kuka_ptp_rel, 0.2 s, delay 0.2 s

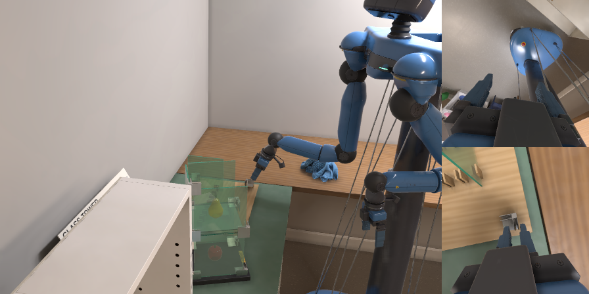R joints 30 -8 106 3 -74 -8, 428 -402 76, 38 -16 -91, -38 -92 0, 22. L joints 1 -50 143 0 -100 -1, 118 217 137, -12 0 -99, 0 -100 0, 94. Torso joints 806. Base. Camera 860 1452 1060, -13 -91 -40, -99 13 2

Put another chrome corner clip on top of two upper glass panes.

R: PTP_REL {A1 -0.03, A2 0.21, A3 -1.07, A4 0.01, A5 0.91, A6 -0.03}
L: PTP_REL {A1 0.37, A2 -0.14, A3 0.03, A4 -0.02, A5 0.15, A6 -0.37}
